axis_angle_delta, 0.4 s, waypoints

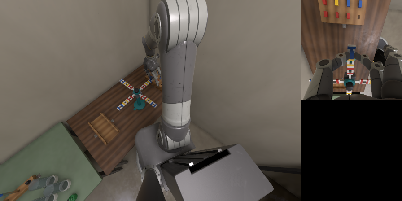R 550 -80 256, -2 -1 -100, -88 -48 3, 7, tips 0 -16 175, 30 100 175, 0 14 177, -30 94 176. Base. Camera 3 133 869, 47 -18 -86, -36 -93 0

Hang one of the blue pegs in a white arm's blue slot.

position: -0.1 0.0 -1.4; rotation: -0.28 -0.95 0.10 0.1; gripper: 0.0; thumb: 0.0 2.0 -0.9; index: 0.0 0.0 0.0; middle: 0.0 -3.1 -1.6; ring: 0.0 0.0 0.0
base: 0.1 0.0 0.0
